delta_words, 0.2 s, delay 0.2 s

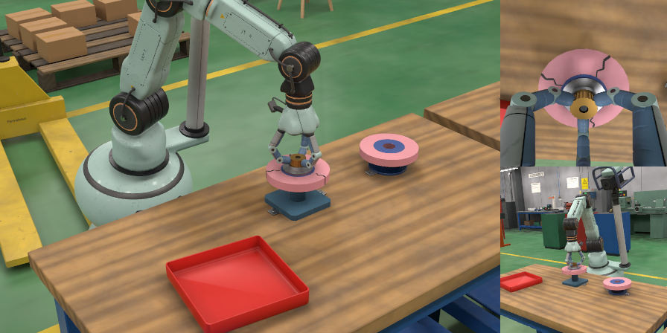R 93 826 1526, -1 100 1, 99 0 16, 31, tips 0 -23 132, 20 13 132, -21 11 131. Base. Camera 1786, -1 48 88, 100 2 0

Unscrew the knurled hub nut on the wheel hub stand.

R right 1 up 1 ccw 51 tipright 1 close 15t500520486i474483476m527485477 B500500500
